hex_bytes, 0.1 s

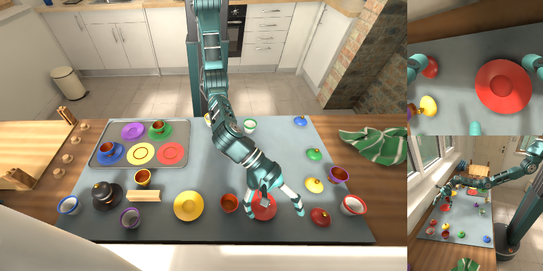R 183 534 207, 37 88 -29, -69 47 55, 132, tips 0 -74 153, 64 37 152, -65 37 152. Base. Camera 628, -3 75 66, 100 4 0

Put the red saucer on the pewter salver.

7FD8408718008008001C7800800800800800800800800800800800800
